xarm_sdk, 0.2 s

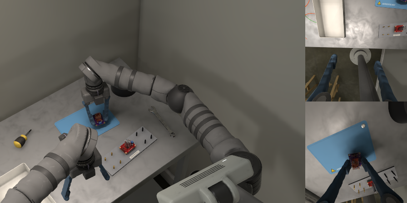R 646 -285 46, -15 8 -99, -47 -88 0, 36. L 415 26 231, 0 0 -100, -35 -94 0, 124. Camera -104 492 1542, 34 -52 -79, -79 -61 6
right.set_servo_cartesian([646.4, -285.1, 45.7, 180.0, 9.6, -28.0])
right.set_gripper_position(244)
left.set_servo_cartesian([415.3, 26.4, 231.2, -180.0, 0.0, -20.7])
left.set_gripper_position(850)

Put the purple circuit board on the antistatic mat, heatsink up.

right.set_servo_cartesian([662.0, -277.1, 30.0, 180.0, 8.9, -28.0])
right.set_gripper_position(203)
left.set_servo_cartesian([415.3, 26.4, 231.1, -180.1, 0.0, -20.7])
